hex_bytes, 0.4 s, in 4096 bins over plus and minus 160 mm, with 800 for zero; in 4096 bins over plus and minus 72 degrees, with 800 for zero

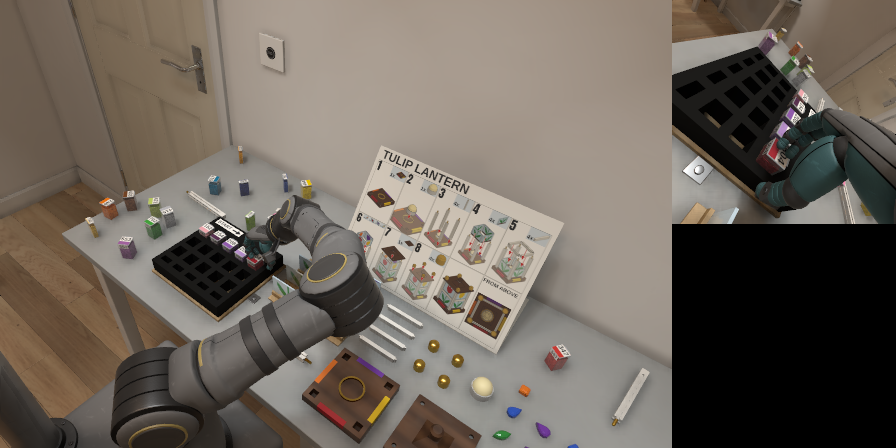R -133 751 742, -2 100 2, -77 -3 64, 41, tips 13 12 104, 18 66 105, 3 65 104. Base. Camera 1627, 3 65 76, 100 -5 0

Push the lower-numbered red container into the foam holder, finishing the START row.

7F98077F38008008007257FE7E980D80782280A80E84A81B800800800
